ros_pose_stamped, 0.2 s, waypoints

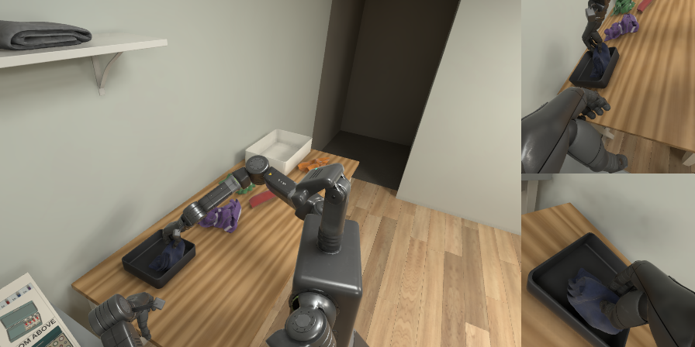R 604 -189 125, 0 0 -100, 100 -9 0, 2, tips 17 44 121, 18 63 126, 4 59 126, -13 54 122, -28 55 109. L 473 191 212, -16 -8 -98, -43 90 0, 75, tips 15 -2 124, 21 -92 125, 4 -92 125, -13 -92 122, -27 -90 109. Base. Camera 64 660 1052, 18 -84 -50, -97 -24 5
right_pose: {position: {x: 0.6040, y: -0.1891, z: 0.1248}, orientation: {x: 0.740, y: 0.673, z: 0.002, w: 0.000}}
right_gripper: {position: 0.0018}
right_thumb: {thumb_x: 0.0167, thumb_y: 0.0443, thumb_z: 0.1215}
right_index: {index_x: 0.0179, index_y: 0.0629, index_z: 0.1262}
right_middle: {middle_x: 0.0039, middle_y: 0.0594, middle_z: 0.1257}
right_ring: {ring_x: -0.0131, ring_y: 0.0541, ring_z: 0.1222}
right_little: {little_x: -0.0276, little_y: 0.0547, little_z: 0.1093}
left_pose: {position: {x: 0.4729, y: 0.1907, z: 0.2120}, orientation: {x: 0.219, y: -0.972, z: 0.020, w: 0.089}}
left_gripper: {position: 0.0745}
left_thumb: {thumb_x: 0.0149, thumb_y: -0.0021, thumb_z: 0.1245}
left_index: {index_x: 0.0213, index_y: -0.0916, index_z: 0.1253}
left_middle: {middle_x: 0.0037, middle_y: -0.0917, middle_z: 0.1250}
left_ring: {ring_x: -0.0128, ring_y: -0.0921, ring_z: 0.1216}
left_little: {little_x: -0.0269, little_y: -0.0899, little_z: 0.1089}
base: {forward: 0.0000, left: 0.0000, turn_left: 0.000}

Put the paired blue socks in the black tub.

right_pose: {position: {x: 0.6221, y: -0.1905, z: 0.1233}, orientation: {x: 0.740, y: 0.673, z: 0.002, w: 0.000}}
right_gripper: {position: 0.0000}
right_thumb: {thumb_x: 0.0208, thumb_y: 0.0769, thumb_z: 0.1014}
right_index: {index_x: 0.0200, index_y: 0.0348, index_z: 0.1141}
right_middle: {middle_x: 0.0046, middle_y: 0.0466, middle_z: 0.1193}
right_ring: {ring_x: -0.0127, ring_y: 0.0535, ring_z: 0.1212}
right_little: {little_x: -0.0275, little_y: 0.0556, little_z: 0.1093}
left_pose: {position: {x: 0.4720, y: 0.1913, z: 0.2123}, orientation: {x: 0.219, y: -0.972, z: 0.019, w: 0.088}}
left_gripper: {position: 0.0749}
left_thumb: {thumb_x: 0.0149, thumb_y: -0.0018, thumb_z: 0.1245}
left_index: {index_x: 0.0213, index_y: -0.0918, index_z: 0.1253}
left_middle: {middle_x: 0.0037, middle_y: -0.0919, middle_z: 0.1250}
left_ring: {ring_x: -0.0128, ring_y: -0.0922, ring_z: 0.1216}
left_little: {little_x: -0.0277, little_y: -0.0934, little_z: 0.1072}
base: {forward: 0.0004, left: 0.0000, turn_left: 0.001}
